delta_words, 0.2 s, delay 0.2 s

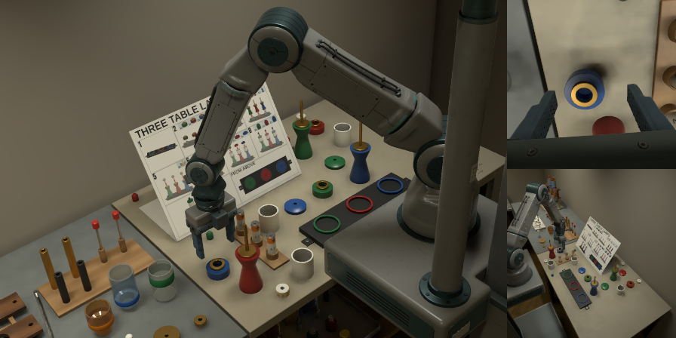R -167 1047 1194, -1 100 -1, 78 1 62, 76. Base. Camera 1899, -4 57 82, 100 7 0

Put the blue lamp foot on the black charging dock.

R right 6 down 11 near 19 tipaway 0 B500500500
